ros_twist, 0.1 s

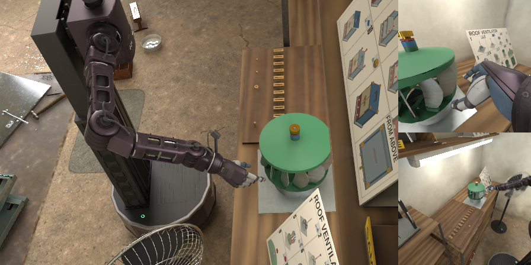R 499 -512 159, 65 30 -70, 54 -83 14, 40, tips 13 4 105, 13 75 105, 6 37 63, -8 34 56, -18 32 50. Base. Camera 531 -1294 1356, -13 62 -77, 98 -2 -18

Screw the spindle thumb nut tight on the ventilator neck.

twist: {linear: {x: -0.151, y: -0.070, z: 0.085}, angular: {x: 0.00, y: 0.00, z: 0.00}}
gripper: {position: 0.030}
thumb: {thumb_x: 0.000, thumb_y: 0.010, thumb_z: 0.001}
index: {index_x: 0.000, index_y: -0.015, index_z: 0.000}
middle: {middle_x: 0.000, middle_y: 0.000, middle_z: 0.000}
ring: {ring_x: 0.000, ring_y: 0.000, ring_z: 0.000}
little: {little_x: 0.000, little_y: 0.000, little_z: 0.000}
cmd_vel: {linear: {x: 0.000, y: 0.000}, angular: {z: 0.00}}
